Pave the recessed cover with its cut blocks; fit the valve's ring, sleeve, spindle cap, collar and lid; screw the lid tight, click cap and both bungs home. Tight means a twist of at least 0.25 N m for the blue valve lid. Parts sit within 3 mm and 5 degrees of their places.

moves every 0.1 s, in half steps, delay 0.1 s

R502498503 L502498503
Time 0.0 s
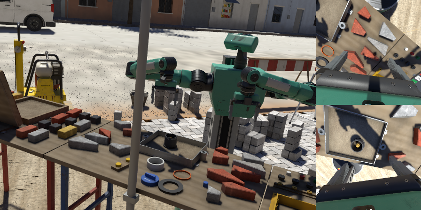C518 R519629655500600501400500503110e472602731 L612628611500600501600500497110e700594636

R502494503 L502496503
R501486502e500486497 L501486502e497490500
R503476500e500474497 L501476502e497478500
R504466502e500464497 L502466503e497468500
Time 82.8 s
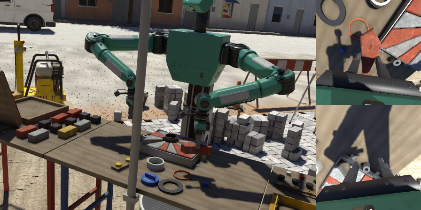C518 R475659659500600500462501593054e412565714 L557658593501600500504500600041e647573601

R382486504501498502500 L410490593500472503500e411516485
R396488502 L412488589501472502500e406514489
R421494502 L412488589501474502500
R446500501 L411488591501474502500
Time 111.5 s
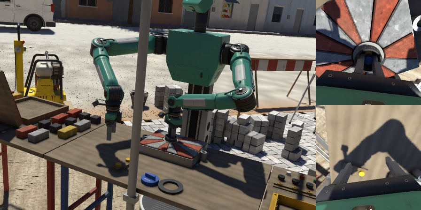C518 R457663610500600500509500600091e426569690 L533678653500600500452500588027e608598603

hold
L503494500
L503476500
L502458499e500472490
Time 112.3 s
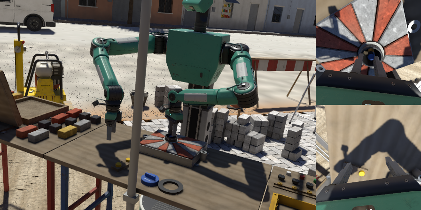C518 R457663610500600500509500600091e426568690 L533670650500600500452500588029e610592601

L504494386500494500540
L503500382500492500540
L504502384500492500540e526480495
L503502382498492501535e519482495
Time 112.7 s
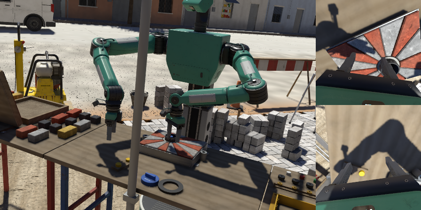C518 R457663610500600500509500600091e426568690 L534668625500600500448500585075e619586599

L503502382498492501500e510488497
L503504382500490500500
L503504382499490498500
L504504384497492500500
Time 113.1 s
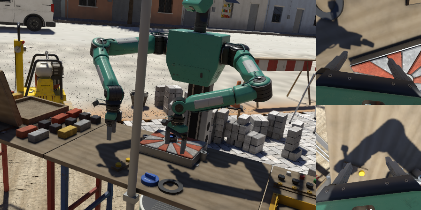C518 R457663610500600500509500600091e426568690 L534669598500600501442499582110e623583598

L503504385498492501500
L501506386498492501500
L502512390498494501500
L502520403499496498500
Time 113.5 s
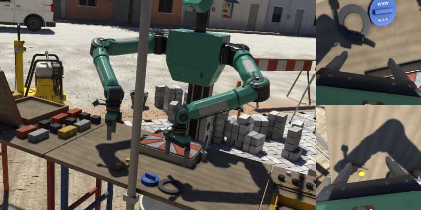C518 R457663610500600500509500600091e426568690 L534670572500600500437500578110e619584598

L502528433499496498500
L501528464
L502516489
hold
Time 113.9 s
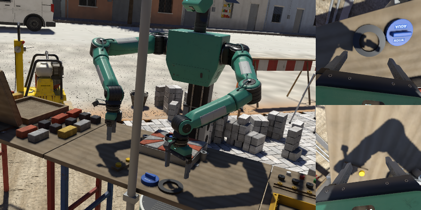C518 R457663610500600500509500600091e426568690 L534676556500600501435500576110e611588599

hold
L501498502
L500502500
L500518503
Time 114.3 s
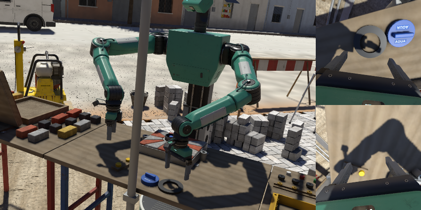C518 R457663610500600500509500600091e426568690 L535677556500600500435500576110e611588599

L501534504
L501548502
L501552502
L501542502
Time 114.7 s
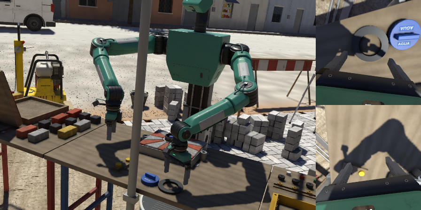C518 R457663610500600500509500600091e426568690 L534684556500600500435500576110e609592601

L498524501
L495512496
L491506494
L493502498
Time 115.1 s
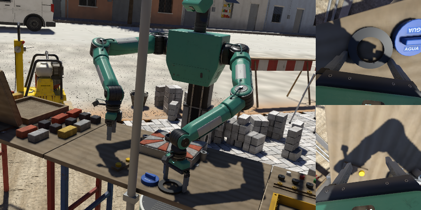C518 R457663610500600500509500600091e426568690 L534691555500600500435500576110e605596603

L500500500498500501490
hold
hold
hold
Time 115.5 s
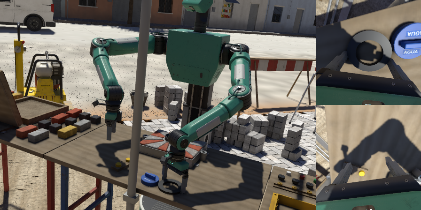C518 R457663610500600500509500600091e426568690 L533691554500600500435500576108e603597603

L501494502
L501474502
L501450502
L501426502
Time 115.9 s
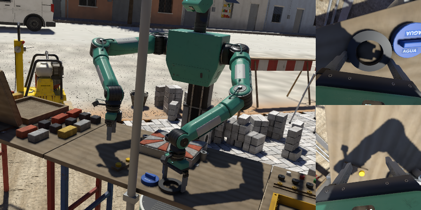C518 R457663610500600500509500600091e426568690 L533689554500600500435500576108e604596603

L500414507
L501424522
L501446544
L504466578
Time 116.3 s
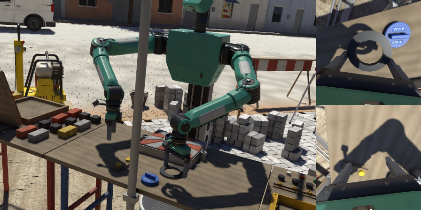C518 R457663610500600500509500600091e425568690 L533673557500600499435500576108e611587599

L503476603e536482495
L505484619e529484495
L505490622e524494499
L503494623
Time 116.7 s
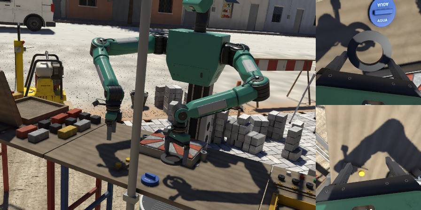C518 R457663610500600500509500600091e426568690 L534669580500600499435501576108e620583598

L503496623
L503496623
L503496626
L503496623
